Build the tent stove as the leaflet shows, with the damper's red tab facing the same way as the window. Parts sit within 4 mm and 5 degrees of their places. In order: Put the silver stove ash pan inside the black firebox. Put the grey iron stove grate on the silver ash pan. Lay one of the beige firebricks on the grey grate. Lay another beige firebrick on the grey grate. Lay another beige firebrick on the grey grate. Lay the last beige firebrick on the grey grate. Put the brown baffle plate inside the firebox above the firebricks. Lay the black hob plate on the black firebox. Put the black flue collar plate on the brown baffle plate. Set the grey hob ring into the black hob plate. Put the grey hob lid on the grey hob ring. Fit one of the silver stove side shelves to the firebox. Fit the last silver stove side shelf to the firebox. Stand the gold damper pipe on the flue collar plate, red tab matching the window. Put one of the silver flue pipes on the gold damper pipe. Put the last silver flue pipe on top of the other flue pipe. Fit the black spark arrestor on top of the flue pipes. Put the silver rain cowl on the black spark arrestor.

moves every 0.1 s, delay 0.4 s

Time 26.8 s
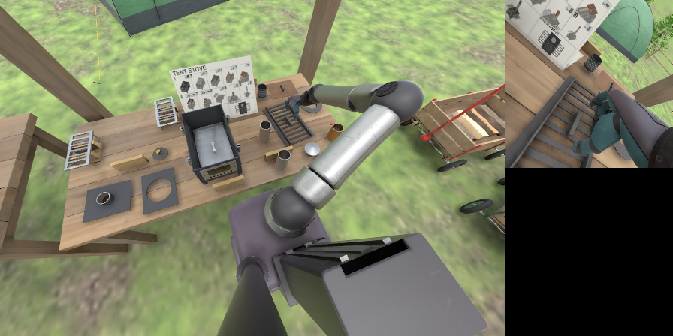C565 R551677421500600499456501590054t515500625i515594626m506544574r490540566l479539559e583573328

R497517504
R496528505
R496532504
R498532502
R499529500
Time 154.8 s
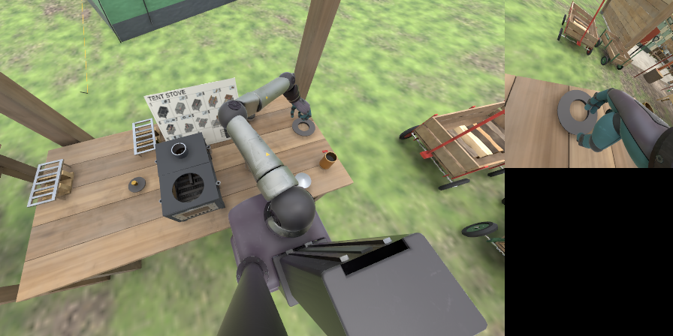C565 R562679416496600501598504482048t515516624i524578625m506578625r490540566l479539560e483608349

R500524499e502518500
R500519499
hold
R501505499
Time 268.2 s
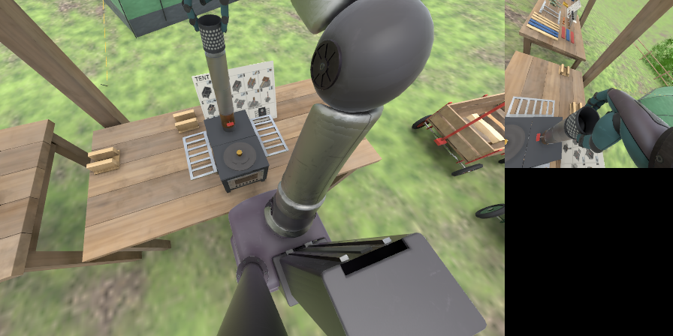C564 R473555373499600499401499517050t515514624i524579625m506580625r490543556l478542551e528527292

Rt500508499i500496499m499496499
Rt499499500i500501500m499501500
Rt500497500i500503500m499503500
Rt500496500i500505500m500505500
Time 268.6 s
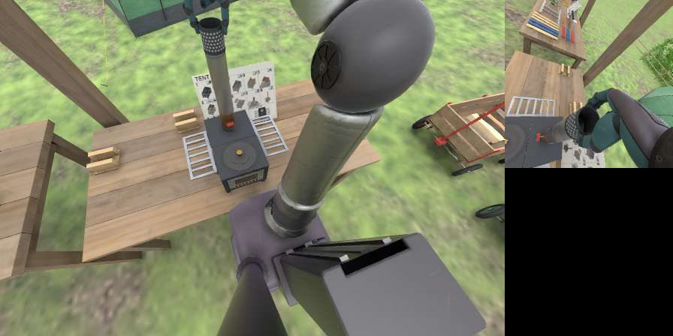C564 R472557373499600499401499517050t515514624i524579625m507580625r490543556l478542551e528527292

Rt500491500i500510500m500510500r500498503l501498503
Rt500493500i500506500m500506500r500497504l500499503
Rt500497500m500503500r500498507l501498505
Rm500499500l500499503
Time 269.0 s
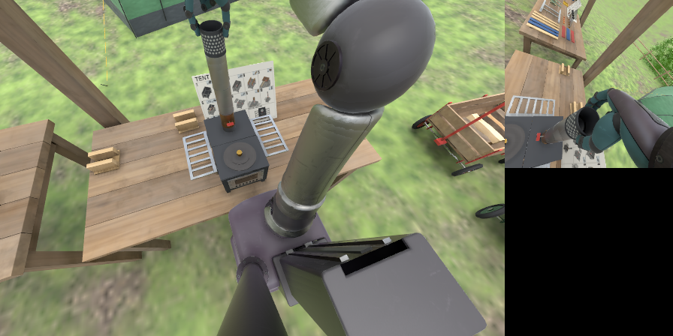C564 R472557373499600499401499517057t515511624i524582625m506583625r490543556l478542551e528527292

Rr500500504
Rl500500502
Rr500500502
R501497499r500500502
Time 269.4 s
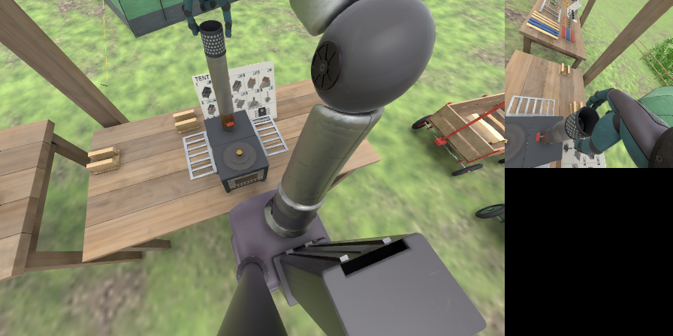C564 R472557374499600499401499517069t515505624i524588625m506589625r490540562l478540555e528527292

R502485498l501500502
R507473498t500494500i500506500m500506500
R524470496500498500500t500489500i500511500m500511500
R544476494500495500500
R561489492500493500500
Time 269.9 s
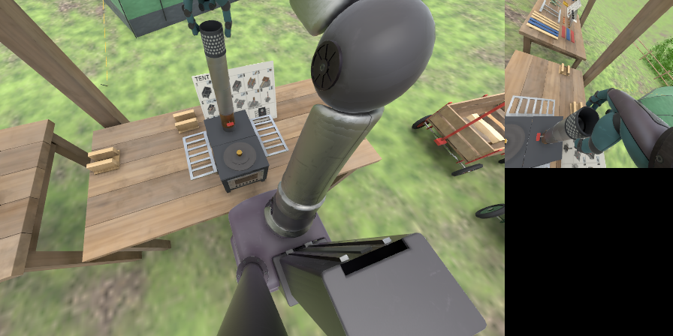C564 R472557374499600499401499517068t515505624i524588625m506588625r490540565l478540558e528527292

R569501490500492500500
R569515490500493500500
R566528491500493499500
R560539491500493499500
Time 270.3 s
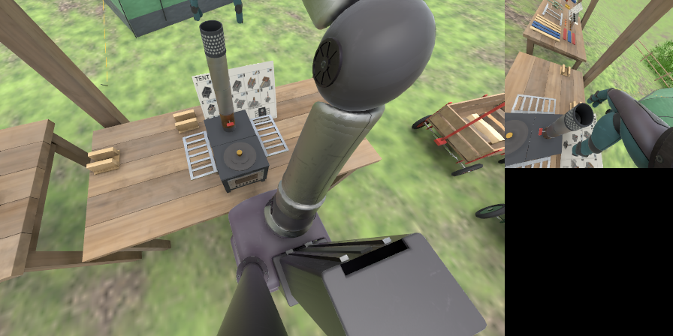C564 R481549373499600499401499514088t515495624i524599625m506598626r490540566l479540559e529527293

R555547492500494499500
R552552492500494500500
R551554493500494500500
R550554493500494500500
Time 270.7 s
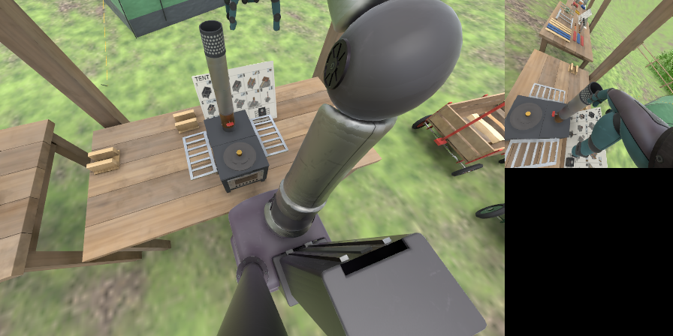C564 R502554370499600500400499506090t515494624i524599625m506599625r490540566l479540559e531526289

R550555493500495499500
R550555493500495499500
R550555493500495499500
R549555493500494500500
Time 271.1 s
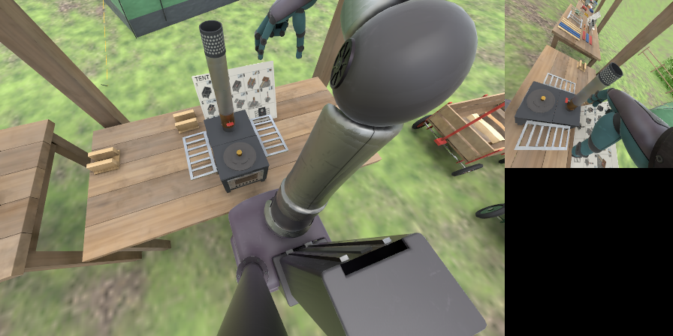C564 R519571369499600500400499499090t515494624i524599625m506599625r490540566l479540559e533526287

R549555493500494500500
R549555493500494500500
R549554493500495500500
R549554492500495499500
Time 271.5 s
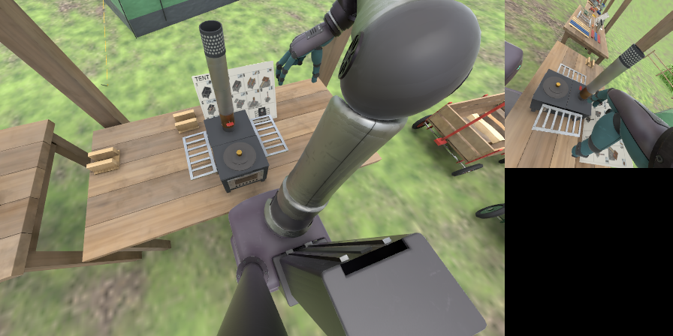C564 R535589367500600499400499493090t515494624i524599625m506599625r490540566l479540559e536527289

R549554493500495499500
R549555493500494499500
R549555493501494500500
R549555493501494500500
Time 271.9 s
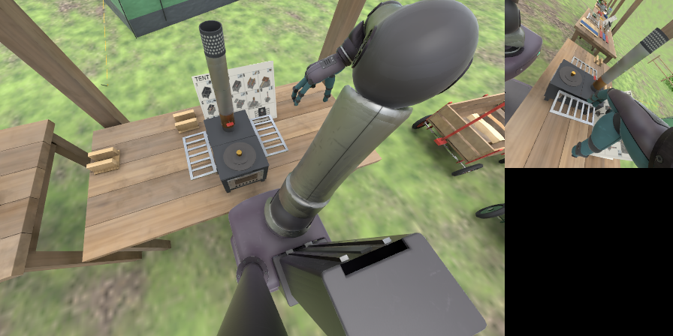C564 R551607365499600499401499487090t515494624i524599625m506599625r490540566l479540559e542529296

R549555493501495500500
R549555492500495499500
R549555492500495499500
R549554493500494499500
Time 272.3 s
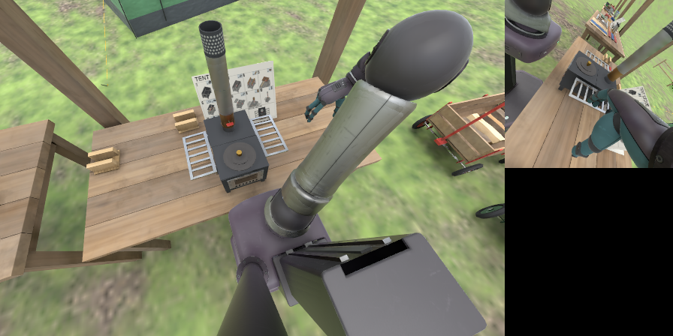C564 R567624364499600500402499481090t515494624i524599625m506599625r490540566l479540559e551534304

R549554493500494499500
R549555493500494499500
R548554493501495499500
R545552493501495500500
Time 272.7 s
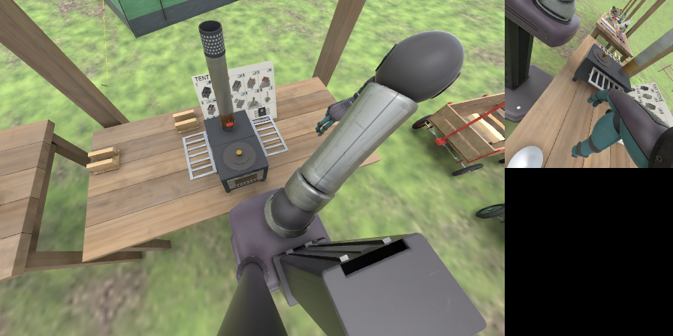C564 R585645362499600500403499474090t515494624i524599625m506599625r490540566l479540559e566546314

R540546494501496500500
R527532495500497500500
R515517497
R505505498500499499500
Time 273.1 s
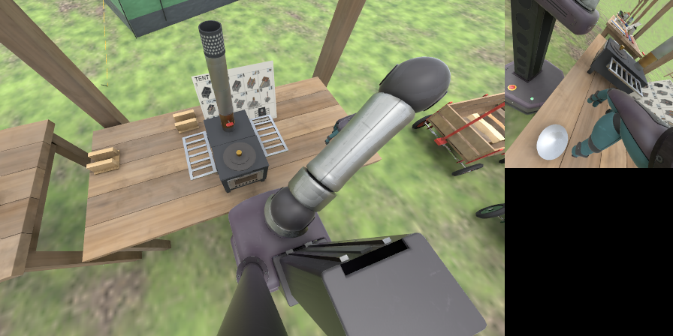C565 R599660360500600500405500469090t515494624i524599625m506599625r490540566l479540559e575556319

hold
hold
hold
hold
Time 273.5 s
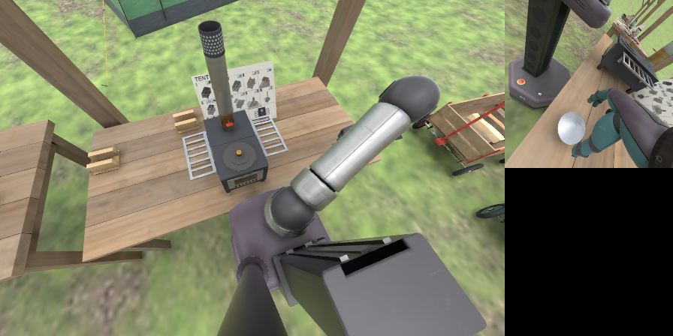C565 R607670359499600500406499466090t515494624i524599625m506599625r490540566l479540559e583567322

hold
R498499500
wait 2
R497509500
R496519500e501509507
R495529500
R497534500
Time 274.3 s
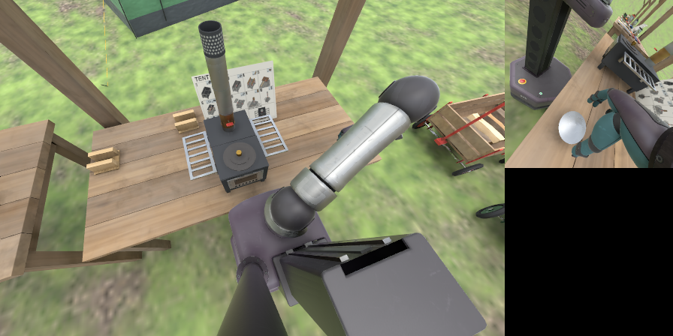C564 R607670359500600500406500466090t515494624i524599625m506599625r490540566l479540559e583567322

R498533499
R499530499
R499524499
R499518499
